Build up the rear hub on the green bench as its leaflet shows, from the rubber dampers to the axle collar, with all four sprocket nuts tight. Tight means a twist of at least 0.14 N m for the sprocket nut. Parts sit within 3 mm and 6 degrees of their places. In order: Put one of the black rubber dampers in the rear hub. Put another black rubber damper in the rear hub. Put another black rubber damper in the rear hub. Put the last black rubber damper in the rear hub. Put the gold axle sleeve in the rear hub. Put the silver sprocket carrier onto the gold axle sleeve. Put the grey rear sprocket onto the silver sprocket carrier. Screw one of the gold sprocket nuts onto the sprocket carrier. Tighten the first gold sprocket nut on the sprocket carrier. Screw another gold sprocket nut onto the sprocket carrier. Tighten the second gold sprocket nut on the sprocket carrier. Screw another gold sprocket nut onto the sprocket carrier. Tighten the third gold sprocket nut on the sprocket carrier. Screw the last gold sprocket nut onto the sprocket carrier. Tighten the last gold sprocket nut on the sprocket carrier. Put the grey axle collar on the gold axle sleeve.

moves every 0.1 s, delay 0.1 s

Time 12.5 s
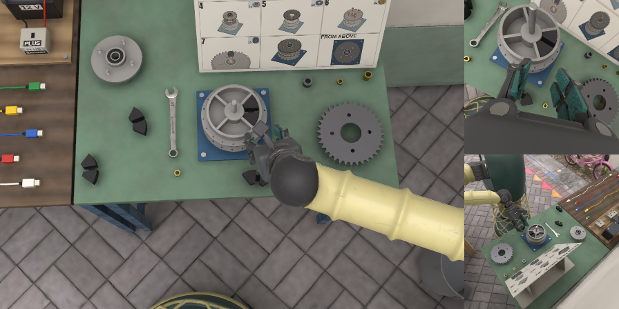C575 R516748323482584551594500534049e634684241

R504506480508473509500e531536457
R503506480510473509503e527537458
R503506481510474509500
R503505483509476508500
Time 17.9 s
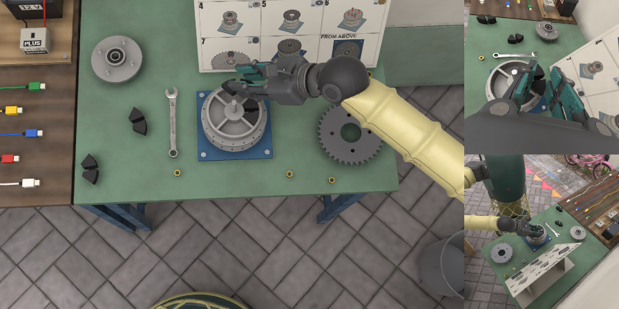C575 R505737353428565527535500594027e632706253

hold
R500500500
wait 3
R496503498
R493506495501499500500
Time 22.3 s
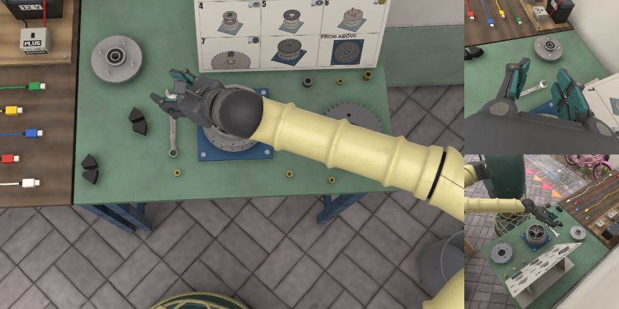C575 R465742348438564545559500581052e606680271

R458521491500508501500
R469515493500506500500
R480509495501504500500
R491504497
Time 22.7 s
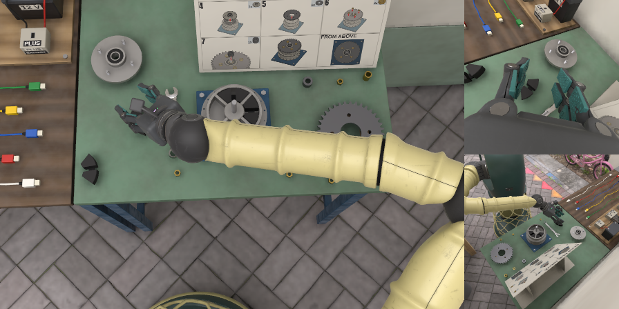C575 R447751345444564552568500573055e592685284

R497502499
hold
hold
hold
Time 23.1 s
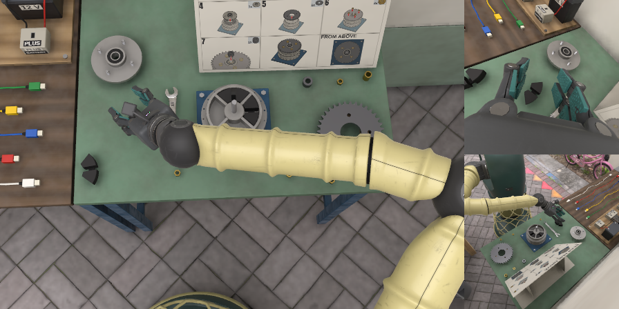C575 R444752344444564553569500572055e590687285

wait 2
R498506502499500500496
R497514504499500500489
R496519506
R496521505
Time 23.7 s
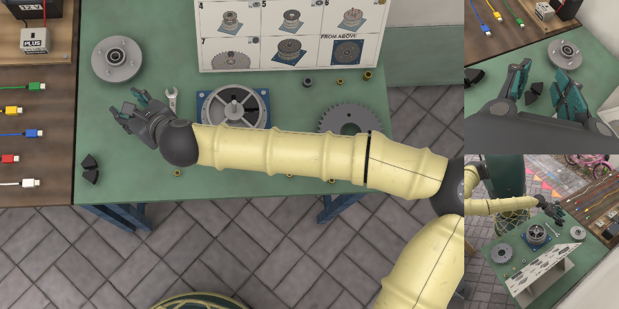C575 R444755345444564553569500572044e589689287

R497519503
R499514501
R500508500
hold
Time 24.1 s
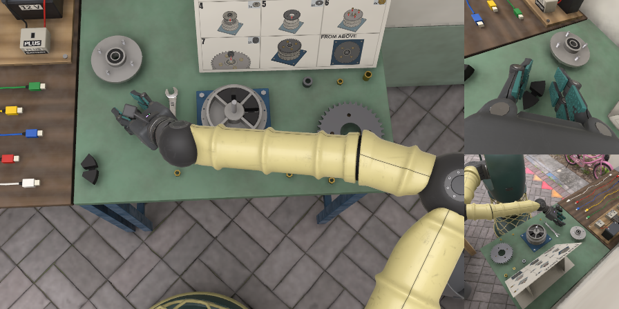C575 R443763346444564553569500572044e588696289

hold
R499499499500500500460
R500499500500500500460
R500500500500500500460
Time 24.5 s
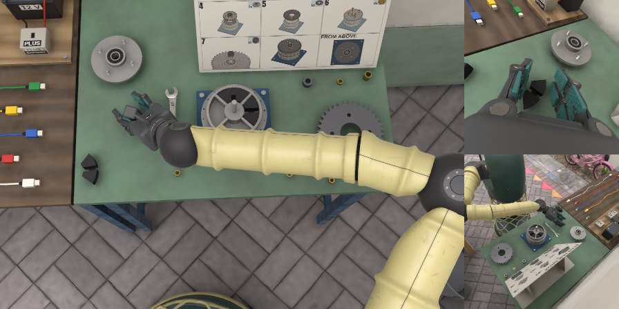C575 R443764346444564553569500572044e588696289

R500500500500500500470
hold
hold
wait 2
R499493500
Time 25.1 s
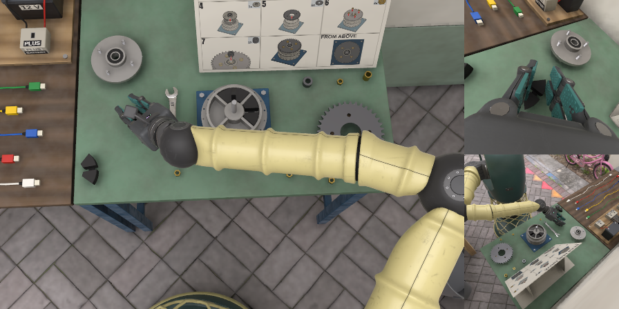C575 R443764346444564553569500572027e588696289

R500485500500501500500
R503478499500504499500
R508475497500507499500
R516477496500515500500
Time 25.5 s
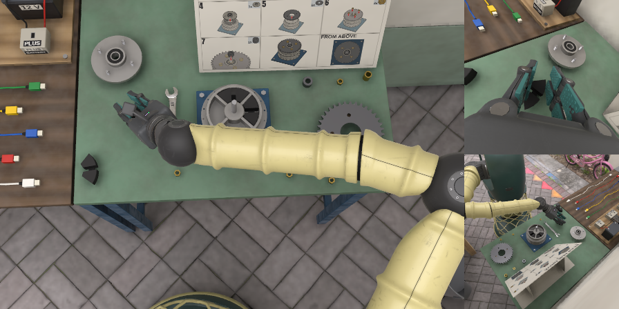C575 R444756346447564555572500569027e588689287

R524482494500523500500
R529484493500528500500
R532484492500531500500e494485498
R533483491500532499500e488483500
